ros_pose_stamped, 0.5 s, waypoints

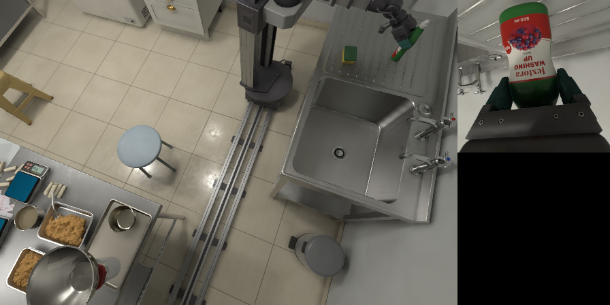R 706 37 1036, 81 0 -59, 0 100 0, 77. Base. Camera 540 -1135 1997, -24 21 -95, 82 57 -8
pose: {position: {x: 0.7058, y: 0.0374, z: 1.0358}, orientation: {x: 0.000, y: 0.892, z: -0.002, w: 0.453}}
gripper: {position: 0.0774}
base: {forward: 0.0000, left: 0.0000, turn_left: 0.000}

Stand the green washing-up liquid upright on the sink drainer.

pose: {position: {x: 0.7050, y: 0.0376, z: 1.0044}, orientation: {x: 0.000, y: 0.891, z: -0.002, w: 0.454}}
gripper: {position: 0.0740}
